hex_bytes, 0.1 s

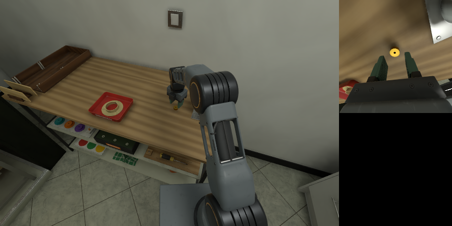R 38 601 580, 0 100 2, 78 1 -63, 44. Base. Head -2 50. Camera 661, 0 77 64, 100 0 0

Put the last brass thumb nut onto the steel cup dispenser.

801800807800800800897800800800800800
